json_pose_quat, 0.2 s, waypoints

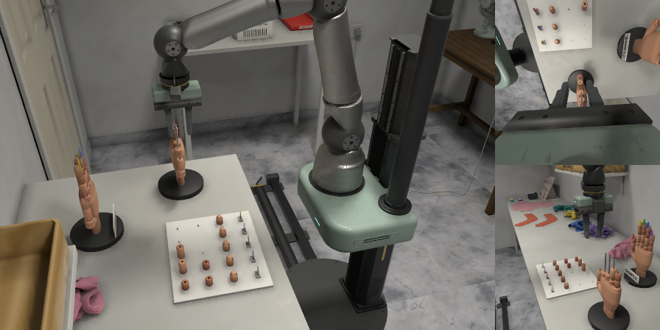R 485 -1 260, 0 0 -100, 100 -1 0, 34. Camera 561 989 841, -20 -79 -58, -97 24 0
{"arm": {"position": [0.485, -0.001, 0.260], "rotation": [0.002, 0.712, 0.703, -0.002], "gripper": 0.034}}

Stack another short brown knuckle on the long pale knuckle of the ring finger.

{"arm": {"position": [0.482, 0.082, 0.206], "rotation": [-0.001, 0.708, 0.706, -0.001]}}
